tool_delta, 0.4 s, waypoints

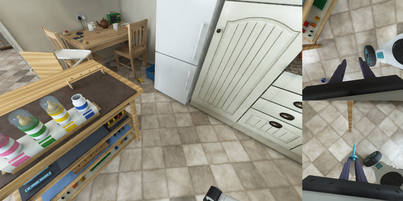R 333 911 -4, 20 95 -23, -75 0 -66, 17. L -347 948 -94, 0 100 0, 100 0 0, 50. Base. Head 0 46. Camera 1351, 0 72 70, 100 0 0

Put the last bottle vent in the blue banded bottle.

R421464410502453520492 L500500500500500500500 B500500500
